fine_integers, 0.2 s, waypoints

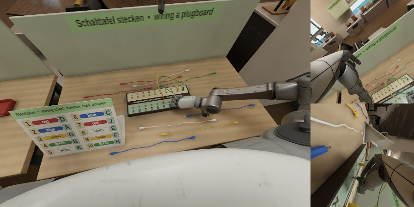R 504 -215 866, 83 19 -52, -18 98 8, 0, tips 18 39 122, 19 62 123, 7 48 68, -11 47 60. L 552 -106 1361, 0 0 -100, -100 0 0, 73, tips 9 10 133, 16 -112 134, 6 -47 80, -11 -44 71. Base. Head -10 59. Camera 122 -15 1497, 50 -9 -86, -18 -98 0
50420,-21499,86614,-1404,21250,1946,0,1780,3928,12224,1886,6175,12349,707,4819,6775,-1096,4656,5963,55246,-10596,136057,-22221,22207,49,7348,874,1011,13301,1643,-11220,13402,649,-4694,8028,-1052,-4359,7129,0,0,0,-1807,10305

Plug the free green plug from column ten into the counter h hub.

50430,-21536,86549,-1402,21265,1937,0,1680,5272,11668,2089,4929,11690,704,4770,6861,-1096,4618,6053,55326,-10619,136039,-22224,22209,34,7381,877,992,13309,1627,-11252,13476,670,-4692,8155,-1038,-4313,7177,32,-23,-6,-1937,10263
